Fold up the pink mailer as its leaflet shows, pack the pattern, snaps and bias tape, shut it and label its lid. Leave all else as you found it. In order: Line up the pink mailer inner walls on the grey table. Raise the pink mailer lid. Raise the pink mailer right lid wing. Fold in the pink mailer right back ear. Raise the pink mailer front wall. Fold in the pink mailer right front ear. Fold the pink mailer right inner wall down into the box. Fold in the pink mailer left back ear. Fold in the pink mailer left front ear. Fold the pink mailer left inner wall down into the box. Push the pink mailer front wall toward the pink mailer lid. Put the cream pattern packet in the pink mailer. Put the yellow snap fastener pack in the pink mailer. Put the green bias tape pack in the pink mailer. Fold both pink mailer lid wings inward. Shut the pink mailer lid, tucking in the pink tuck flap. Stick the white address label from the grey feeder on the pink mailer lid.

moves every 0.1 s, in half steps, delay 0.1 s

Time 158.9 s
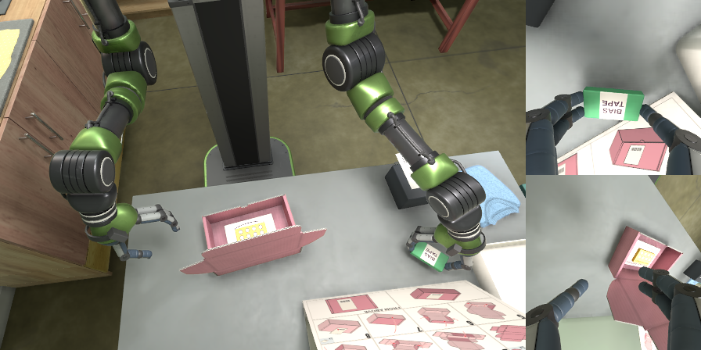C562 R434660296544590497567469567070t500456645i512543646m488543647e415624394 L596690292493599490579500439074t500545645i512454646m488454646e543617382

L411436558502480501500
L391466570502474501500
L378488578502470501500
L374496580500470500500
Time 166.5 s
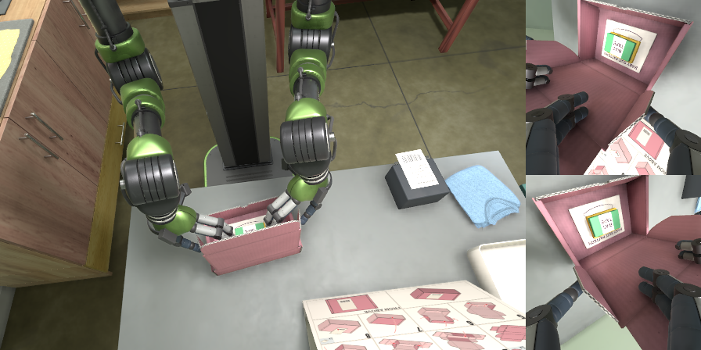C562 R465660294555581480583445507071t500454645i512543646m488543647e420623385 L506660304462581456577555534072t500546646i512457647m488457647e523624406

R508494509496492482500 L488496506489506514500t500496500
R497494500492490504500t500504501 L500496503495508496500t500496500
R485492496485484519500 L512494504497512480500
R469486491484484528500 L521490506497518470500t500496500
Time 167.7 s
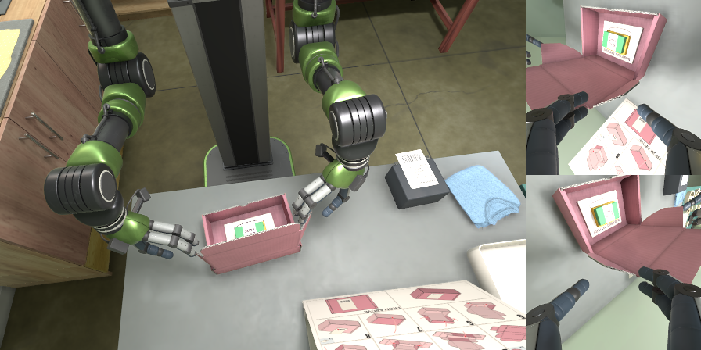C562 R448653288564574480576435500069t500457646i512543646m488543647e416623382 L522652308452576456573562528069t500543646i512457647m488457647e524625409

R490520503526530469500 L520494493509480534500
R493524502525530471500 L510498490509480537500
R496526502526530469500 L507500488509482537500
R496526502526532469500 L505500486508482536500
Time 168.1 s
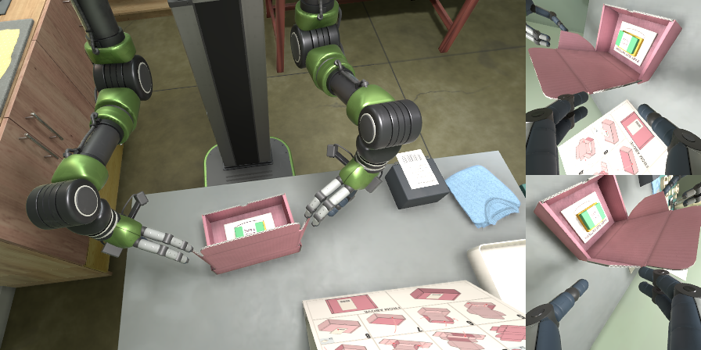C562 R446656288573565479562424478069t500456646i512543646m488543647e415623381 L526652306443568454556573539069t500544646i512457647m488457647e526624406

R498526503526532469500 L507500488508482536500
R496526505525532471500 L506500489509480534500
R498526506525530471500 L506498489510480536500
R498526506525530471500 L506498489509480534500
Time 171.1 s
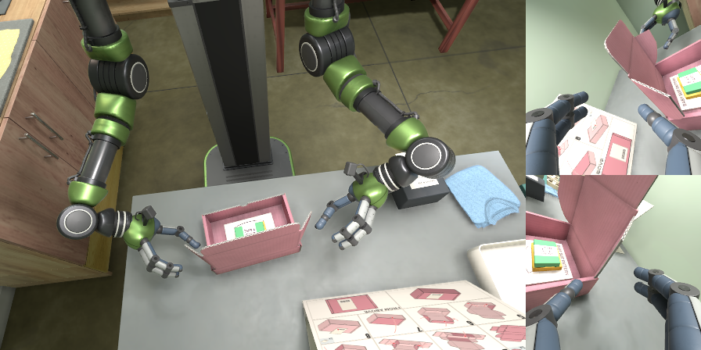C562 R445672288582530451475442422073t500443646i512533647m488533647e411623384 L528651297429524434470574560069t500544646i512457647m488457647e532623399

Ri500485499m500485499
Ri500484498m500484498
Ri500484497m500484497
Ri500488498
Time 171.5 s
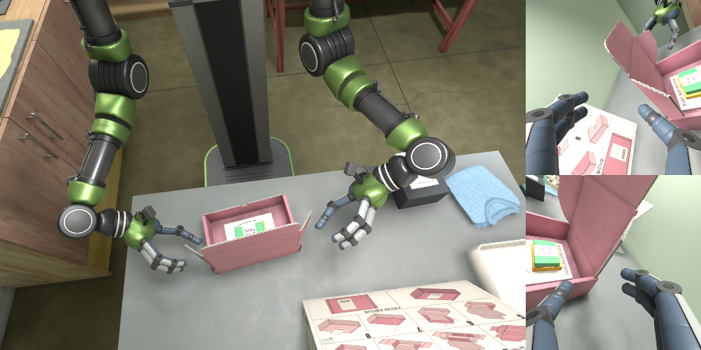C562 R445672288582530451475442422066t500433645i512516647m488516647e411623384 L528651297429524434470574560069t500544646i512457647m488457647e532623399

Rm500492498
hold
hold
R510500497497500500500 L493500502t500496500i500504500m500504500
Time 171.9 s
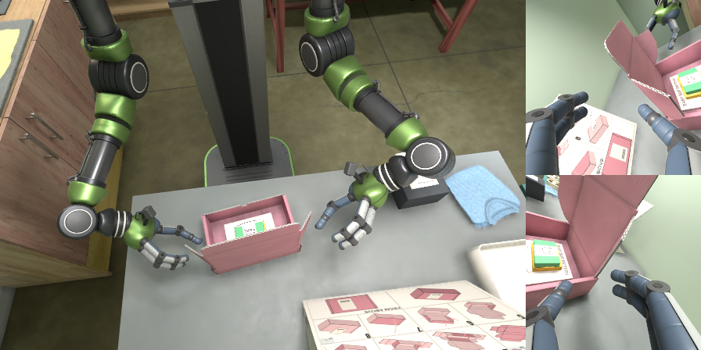C562 R445672288582530451475442422055t500433645i512505645m488505644e411623384 L528651297429524434470574560069t500544646i512457647m488457647e532623399

R521502496496500499500 L486502505498502499500m500505500
R530502493494500498500 L481504505i500504500m500505500
R530504493494500498500 L480504507t500492499i500507500m500506500
R524510495493500500500 L482502507498500499500t500499500i500501500m500501500
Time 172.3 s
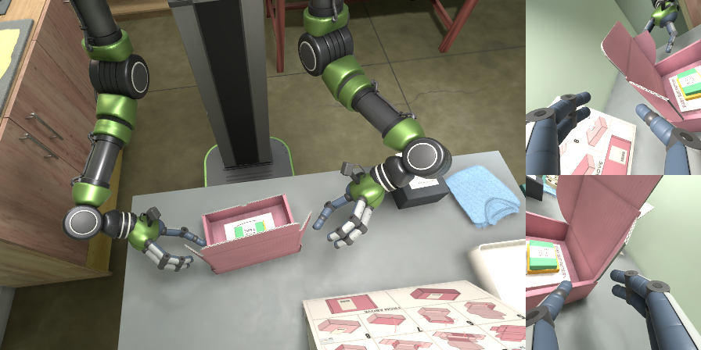C562 R448673287582529450474441424055t500433645i512505645m488504644e411623384 L526652297428524435471575560062t500540646i512461647m488461647e531623399

R513516500493500502500 L486500509
R505520504493500502500 L486498512m500499500
R502520504493500502500 L485498513i500499500
R499518504 L474496518
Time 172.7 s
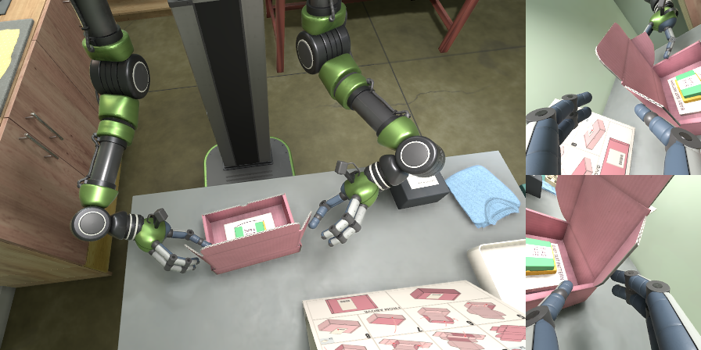C562 R451675287582527449475438426053t500434646i512505645m488504644e412623384 L524652298428524435471575559059t500539646i512462647m488462647e530624401

Rt500497499 L463496519498500499500
Rt500492498 L452496516494504495500
Rt500487496 L446496512490508490500
Rt500482495 L444498508482512484500
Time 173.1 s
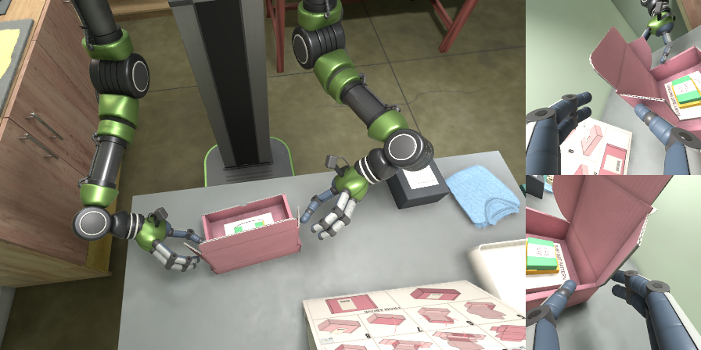C562 R451675288582527450475438425049t500438647i512505645m488504644e412623383 L518651301428524435473577558059t500538646i512462647m488462647e528624405

Rt500479493 L449498504476516479500
Rt500477492 L458498506468518476500t500502500
Rt500477490 L466498509467518475500t500502500
R502516504t500477490 L473498512465518473500t500502500
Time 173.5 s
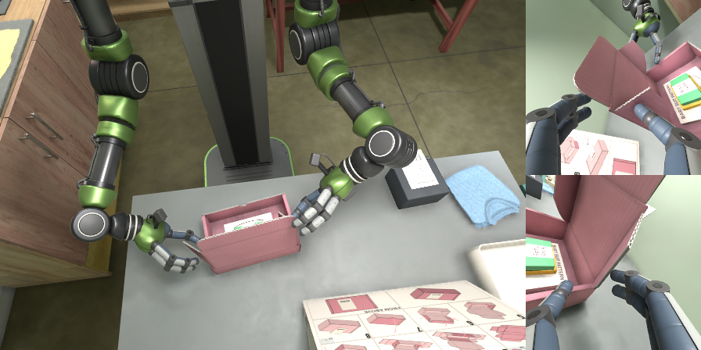C562 R450674287582527450474438426054t500433646i512505645m488504644e411623383 L511651303426524438487586549060t500539646i512462647m488462647e525624409

Rt500478490 L475498513463516472500
Rt500480490 L477500513463516472500
Rt500482491 L477500513463516472500
Rt500484492 L480500513462516474500
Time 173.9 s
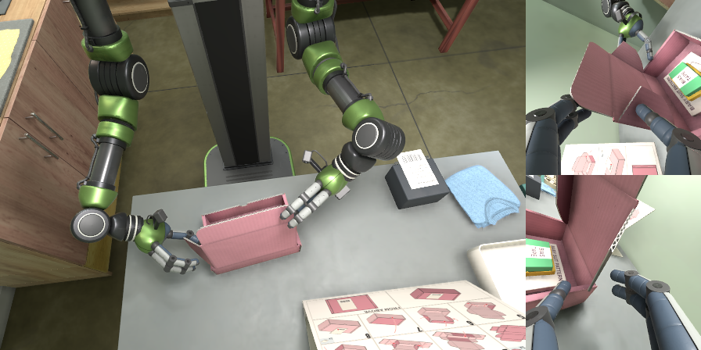C562 R451674286582526449474438426056t500431645i512505645m488504644e411623383 L507651305424524440505595532062t500540645i512461647m488462647e524625414

Rt500486494 L483502512461514472500i500502500
Rt500487495 L485502513461514472500t500496500i500503500m500503500
Rt500488496 L485502513459514471500t500490499i500507499m500507499
Rt500488497 L487502513459514471500t500484497i500512498m500511498
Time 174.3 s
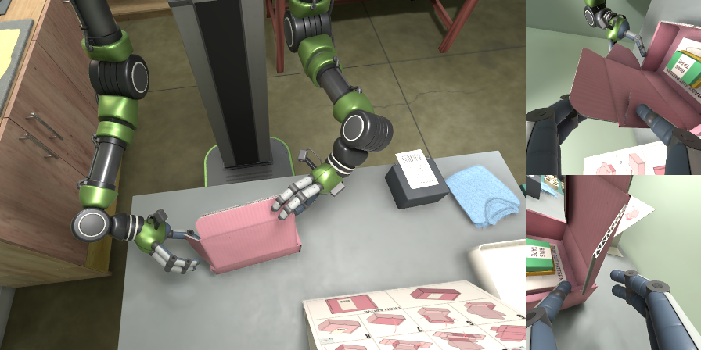C562 R451675286582526449474438426055t500432644i512505645m488504644e412623383 L504651307422524442521597512062t500541646i512460647m488463647e522624420

Rt500489498 L487504513458512473500
Rt500490499 L488508516459512474500t500489498i500511499
Rt500489498 L488512516459510471500t500494500i500509500m500501501
Rt500488497 L489516517459510471500t500498501i500507500m500498501
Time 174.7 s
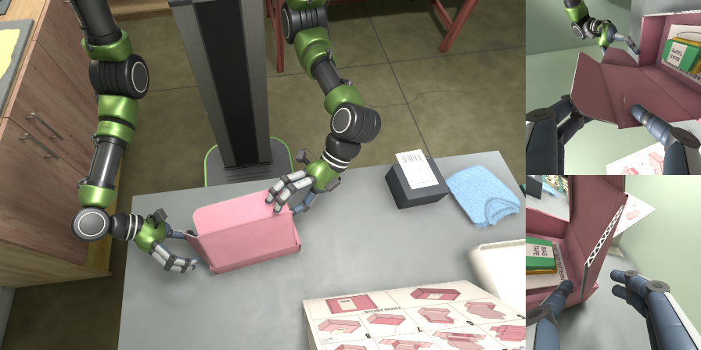C562 R450675287582527450474439425054t500434647i512505645m488504644e411623383 L502652310421523443535593489048t500532644i512462646m488473645e521624426

Rt500488495 L489520517459510471500t500500501i500506500m500497501
Rt500488493 L491526516459512471500t500502501i500504500m500497501
Rt500492493 L492534511461514472500t500503500m500497500
Rt500492492 L492542507462514474500t500503500i500502500m500497500
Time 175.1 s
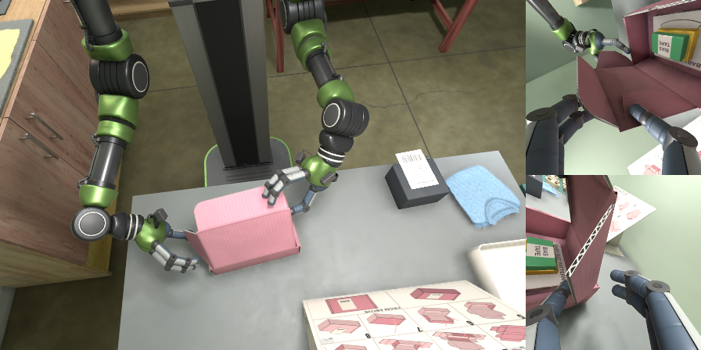C562 R451675287582527449474438426053t500434646i512505645m488504644e412623383 L501655313421522443547582467048t500532645i512464646m488470646e519622434

Rt500493493 L495548504467512477500m500498500
Rt500489495 L497554498475508483500
Rt500486498 L500554493484504491500t500502500
Rt500497503 L500542490t500502501m500499500
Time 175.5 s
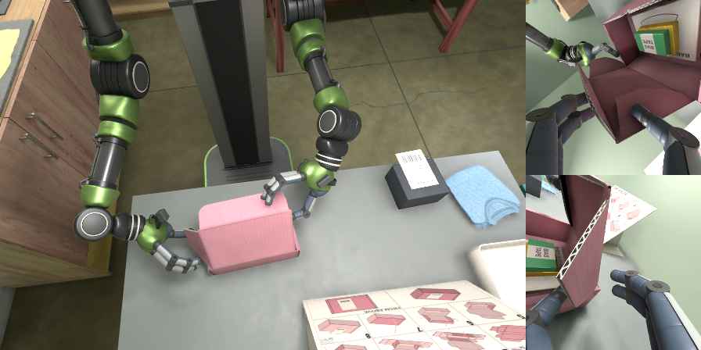C562 R451675287582527449474438426052t500435642i512505645m488504644e412623383 L501662313420521444553569451052t500533645i512461646m488468646e519622436

Rt500506506 Lt500502501i500504500
Rt500508506
Rt500506505
Rt500496502 Lt500501500
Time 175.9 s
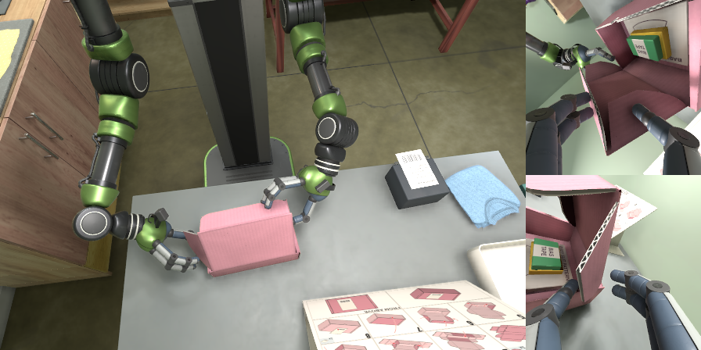C562 R450676287582527449475438426045t500443649i512505645m488504644e412623384 L501665312420521444553568449055t500535646i512461647m488466646e519622435

Rt500484496 L500502500
Rt500475491
Rt500482492 L502496504506498505500t500501500i500504500m500500501
Rt500487493 L505484506519496512500t500503500i500502500m500498500
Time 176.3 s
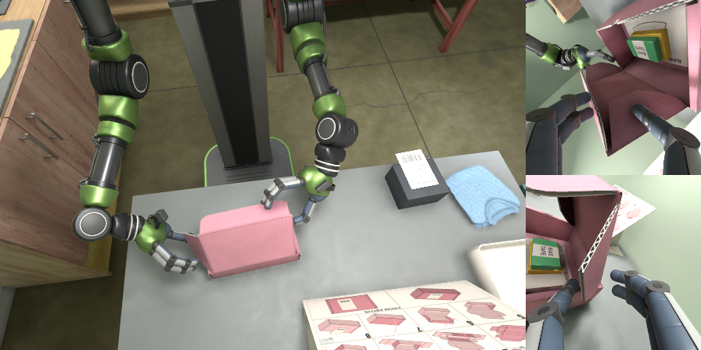C562 R450675286582527449475437427048t500439649i512505645m488504644e412623383 L501666312420521444553568449055t500536645i512461647m488466646e519622435

R501510508500500503500t500490493 L509472512531494519500t500505500i500499500m500495500
Rt500486492 L512464511539492522500m500495500
R498508509t500481492 L511462508543492523500t500503500
Rt500475491 L514464501544492521500
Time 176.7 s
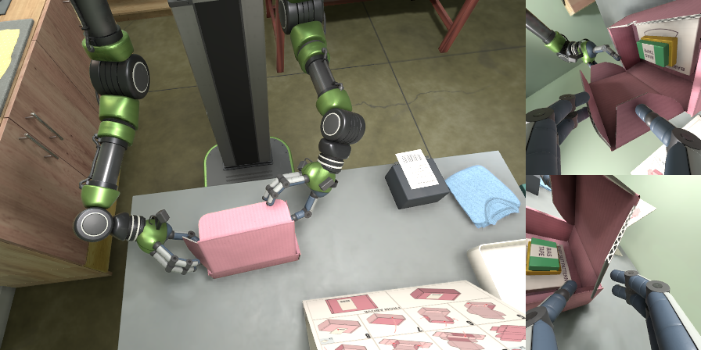C562 R451676286581527448474437427048t500439644i512505645m488504644e412623384 L502661313420522444548580463064t500540645i512459647m488460647e519622434

Rt500477493 L516464492544492521500t500501500
Rt500482496 L518466489544492518500
Rt500488499 L519468485544490518500
Rt500491500 L523470480544490518500
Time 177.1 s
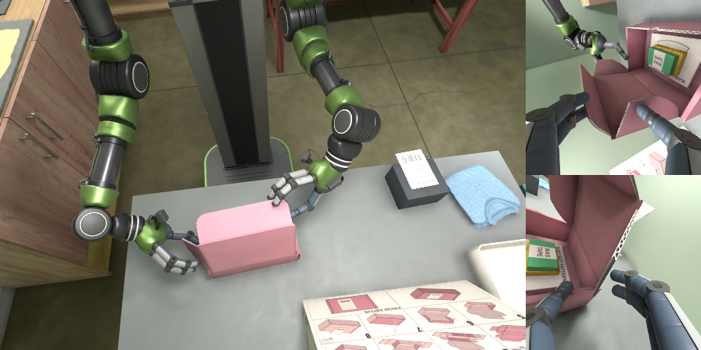C562 R451675286581526448474437427052t500435645i512505645m488504644e412623383 L505656312420526446539591487065t500542645i512460647m488459647e520623429

Rt500491500 L527470481541488519500
Rt500487498 L531468486539484518500
Rt500481494 L536466500536478515500
Rt500477491i500499499 L542462514532470514500
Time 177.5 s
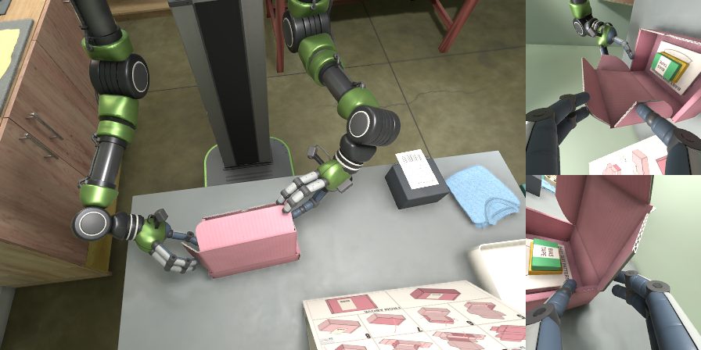C562 R450675287582527449474437426050t500438648i512505645m488504644e412623384 L509651310421531447529595511065t500542645i512460647m488460647e522624420

Rt500478490 L537468521523472510500
Rt500482491 L524478518514480505500
Rt500486491
Rt500485491
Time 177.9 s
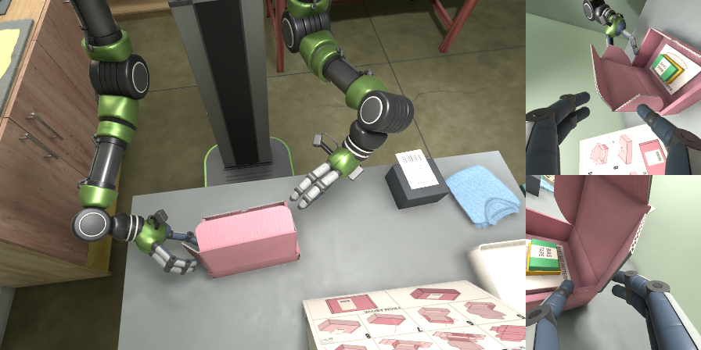C562 R451675286581527449474437427051t500436646i512504644m488504644e412623383 L515647312427534440522594527065t500542645i512460647m488460647e521624420

Rt500484492
Rt500478492
R498510509t500481495i500501501 L500496500502498501500t500496500i500504500m500504500
R500502507499500502500t500487498 L498482493508488503500t500495500i500505500m500505500
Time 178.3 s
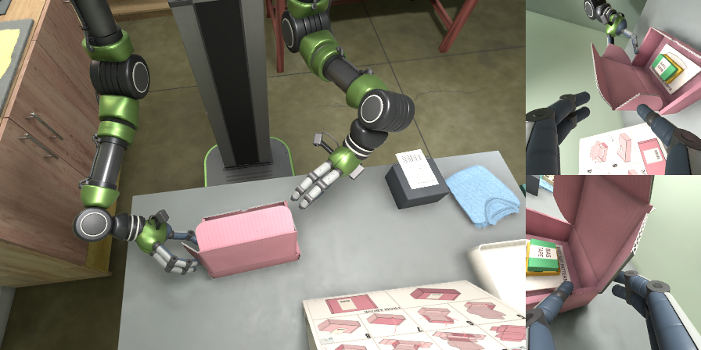C562 R451675286581526448474437427052t500435643i512504644m488504644e412623383 L515646312428534440521594527065t500541645i512460647m488460647e521624420

R499496504500500500500t500492500 L498466483516476505500t500495500i500505500m500505500
Rt500495501 L496468482515476504500t500495500i500505500m500505500
Rt500496502i500499500 Lt500495500i500505500m500505500
Rt500500502 Lt500499500i500501500m500501500
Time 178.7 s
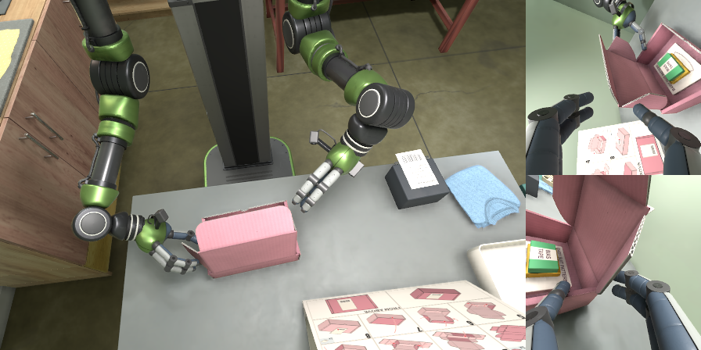C562 R451675286581526448473438426058t500430645i512505645m488504644e412623384 L515642309434537435516592536053t500536645i512465647m488466647e522625419

Rt500503502i500499499 Lt500490498i500508499m500508499
Rt500506501 L500498503t500498500i500502500m500502500
Rt500505499 Lt500487497i500510498m500511498
R499498502500500500500t500502497 Lt500502501i500499500m500499500
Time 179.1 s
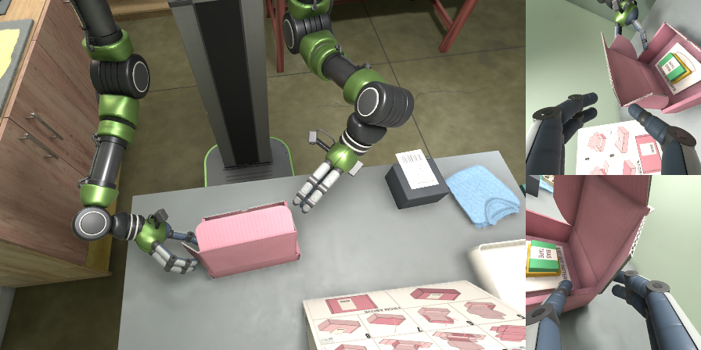C562 R451675286581527448474437427054t500433647i512504644m488504644e412623384 L515642309435537434515592537042t500530645i512470646m488470646e522625419

Rt500500498 L499488494506492502500
R500496500t500499499 L498474486514480505500
R498494503491498498500t500499500 L497468480516474505500
R495492506481498495500t500499500 L493472482515476507500
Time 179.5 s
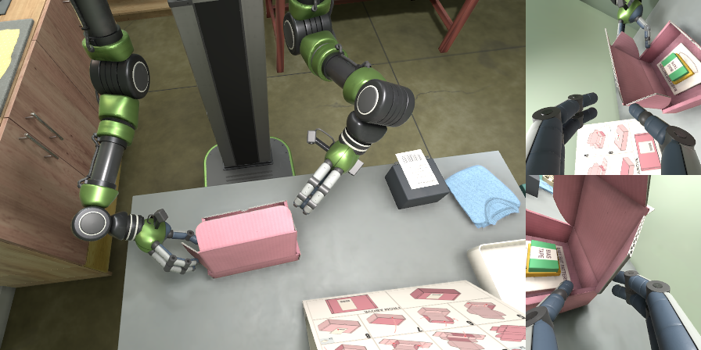C562 R451674286581527448474437427053t500434645i512504644m488504644e412623384 L515640308438539432512590541044t500531646i512470646m488470646e522625418

R493492510471498495500 L492478484512482504500
R493490512468500493500 L490480487509484504500
R493490512465500493500 L490482487508486503500
R493490512465500493500 L490484487508486503500
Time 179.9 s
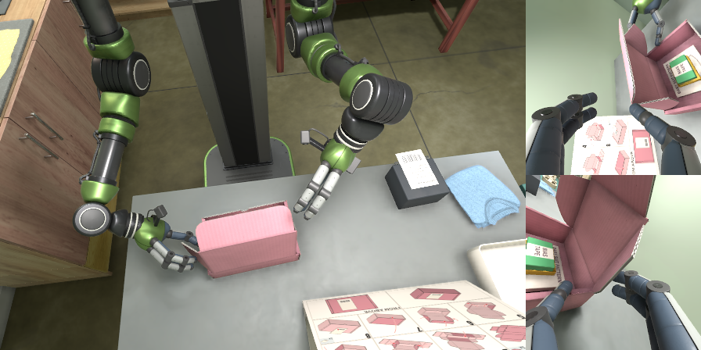C562 R450673287582516446472428436054t500434645i512504644m488504644e412624387 L514636305445543428505587548044t500531646i512470646m488470646e523625415

R495494514465496496500 L480480477512480504500
R499502514467492497500i500500501 L465474466518472506500
R502506514468488503500 L444476462524464508500
R505508514470486507500i500500501 L423486466526460509500
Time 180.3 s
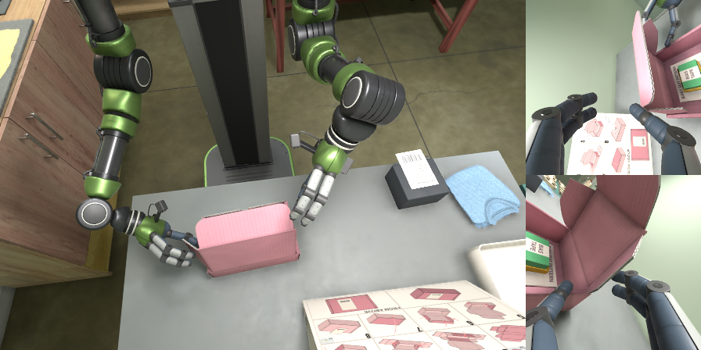C562 R449672289584504446472418450052t500435645i512505645m488504644e412624390 L510633300452547426496583555044t500531646i512470646m488470646e524625412

R506506512469484511500t500496500 L406496471526458509500
R509502512472482514500t500491499i500498499 L397502477526458509500
R511498508472480517500t500484497i500498498 L393504479526458509500
R514498508474478521500t500478494i500497496 L392506480527458511500
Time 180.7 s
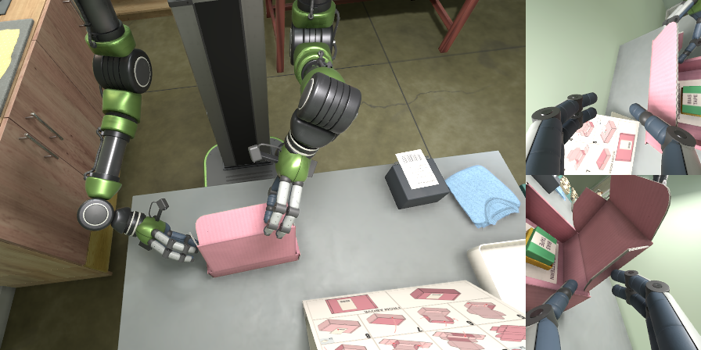C562 R450671291589500454480410462048t500439648i512505645m488504644e412624389 L496632295468556424478574563044t500531646i512470646m488470646e523624406

R517498508476478525500t500474490i500497496 L395506480527458511500
R518500509478478526500t500473488 L395506480527460511500
R516504509477478523500 L415512496521468509500
R510508513475480516500 L444522518
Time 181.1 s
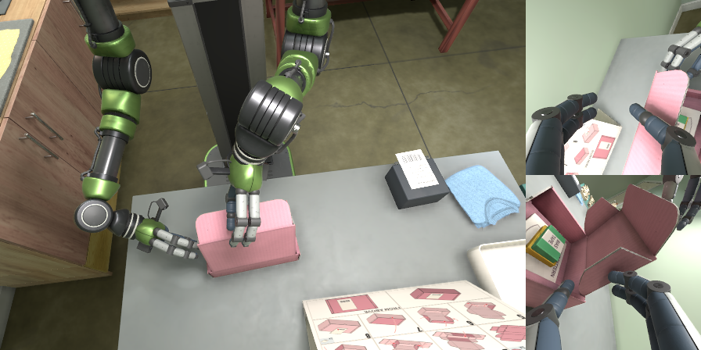C562 R453669292593505465494404472051t500434647i512501641m488504644e412624388 L479634292482566427459563566044t500531646i512470646m488470646e519623397

R505510514476480512500 L472532539506492502500
R505510514476482509500 L487538550
R503510512477482507500 L492538554
R503510512475482506500 L493538552
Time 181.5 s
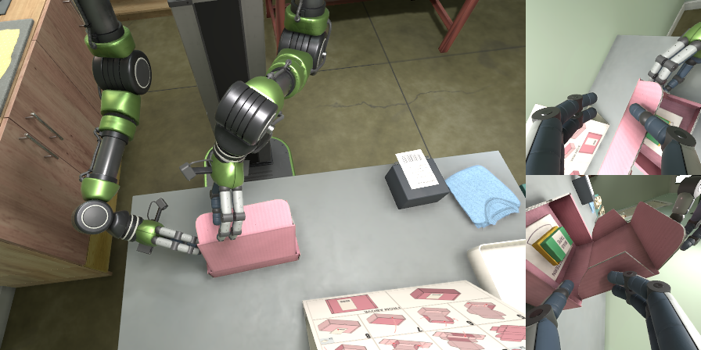C562 R454669294597506474502401484051t500434647i512501640m488504644e412624387 L473639298485568429455560566044t500531646i512470646m488470646e518623399

R502512514475482506500 L491540551
R501512516474482505500 L491544551498500499500t500501500
R501512516472480504500 L491544548
R499512514472480504500 L492546547497498500500t500502500
